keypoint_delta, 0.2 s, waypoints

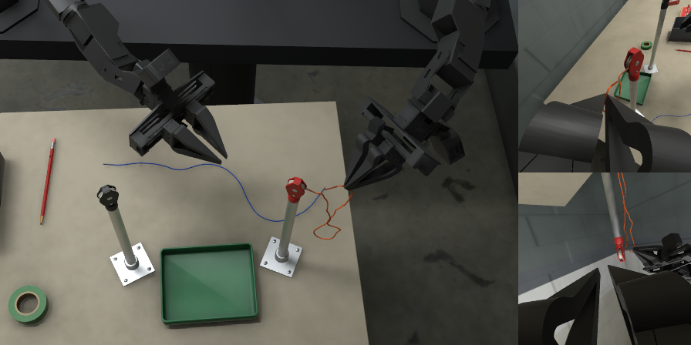R -20 889 473, 75 11 -66, 66 3 75, 11. L 168 876 424, -59 59 -55, -34 44 83, 2. Camera 1178, 4 89 45, 100 -4 0

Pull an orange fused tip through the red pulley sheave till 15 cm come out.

R500500500500500500500500500 L500500500502498497499502504
